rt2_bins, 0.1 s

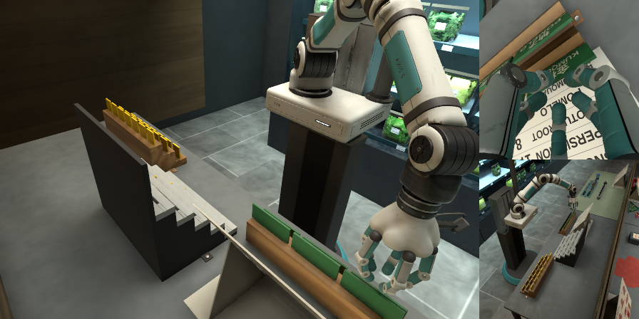R 488 497 157, 14 0 -99, 99 0 14, 31, tips 0 -24 147, 22 -7 147, 14 19 146, -14 19 146, -22 -7 146. Base. Camera 925 573 627, -58 -61 -55, -74 68 3

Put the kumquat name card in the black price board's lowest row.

0 128 128 123 128 128 128 205 128 128 128 128 128 128 128 128 128 128 128 128 128 128 128 128 128 128
